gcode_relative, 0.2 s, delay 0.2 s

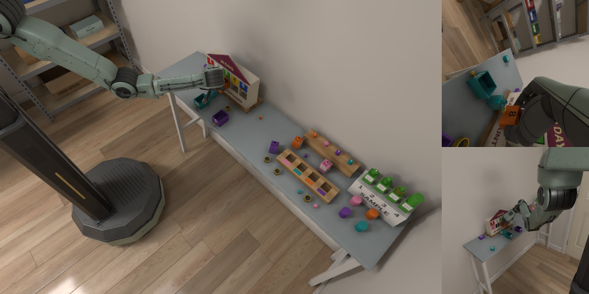R 663 -306 109, 57 -2 -82, 5 100 1, 28, tips 20 24 148, 20 87 150, 8 54 76, -14 51 68. Base. Camera 31 -1012 1008, 37 41 -83, 72 -69 -2

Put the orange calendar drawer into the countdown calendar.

G91 G1 X12.4 Y-0.6 Z0.1 A0.1 B0.2 C0.0 S12.8
